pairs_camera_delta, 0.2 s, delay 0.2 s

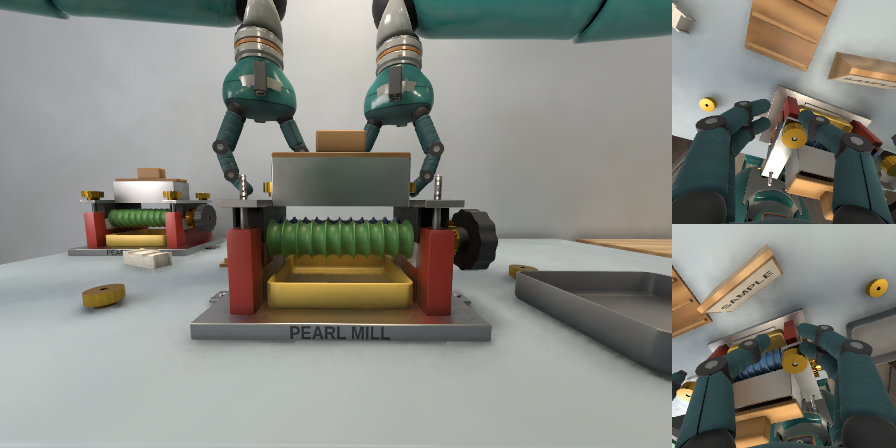R 82 -54 313, 0 100 8, 95 3 -32, 31, tips 0 -24 145, 12 23 147, -12 25 147. L -97 -55 304, 0 99 10, 95 -3 30, 31, tips 0 25 146, 12 -23 147, -12 -23 147. Base. Head 1 6. Camera 107, 0 -99 -10

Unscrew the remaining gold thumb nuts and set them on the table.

R: position x=+12 y=+3 z=-33 rotation rx=+0.3 ry=+0.0 rz=+0.1 grip=-1 thumb thumb_x=+0 thumb_y=+0 thumb_z=+0 index index_x=+0 index_y=+1 index_z=+0 middle middle_x=+0 middle_y=-2 middle_z=+0 | L: position x=+30 y=+1 z=-14 rotation rx=+0.2 ry=+0.1 rz=+0.2 grip=-1 thumb thumb_x=+0 thumb_y=-2 thumb_z=-1 index index_x=+0 index_y=+0 index_z=+0 middle middle_x=+0 middle_y=+1 middle_z=+0 | base forward=+0 left=+0 turn_left=+0.0 | head pan=-0.2 tilt=+0.0
